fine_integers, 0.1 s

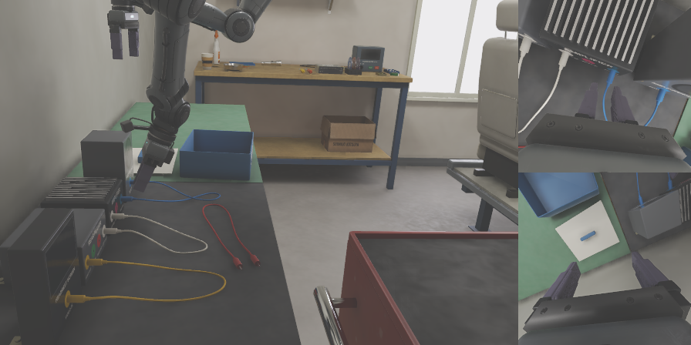R 515 3 375, 0 0 -100, 0 100 0, 94. L 345 299 85, 37 18 -91, 44 -90 0, 27. Base. Camera -149 1301 511, 17 -93 -33, -98 -20 4
51545,310,37520,0,-31415,-9,9400,34490,29854,8546,-29042,-6736,-6263,2708,0,0,0

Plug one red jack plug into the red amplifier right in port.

51533,309,37517,0,-31416,0,9400,32039,30781,9135,-28168,-8699,-6234,2708,5,1,-1
